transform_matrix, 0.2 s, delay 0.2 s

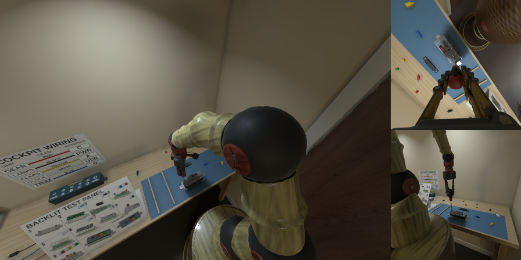R 420 64 1067, 0 0 -100, -86 51 0, 31. Base. Camera 49 158 1779, 64 -30 -71, -43 -90 0
matrix: -0.511 -0.860 -0.003 0.420 -0.860 0.511 -0.003 0.064 0.004 0.001 -1.000 1.067; gripper: 0.031
base: 0.000 0.000 0.000

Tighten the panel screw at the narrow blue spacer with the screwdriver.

matrix: 0.432 -0.902 0.003 0.417 -0.902 -0.432 0.000 0.064 0.002 -0.003 -1.000 1.067; gripper: 0.022
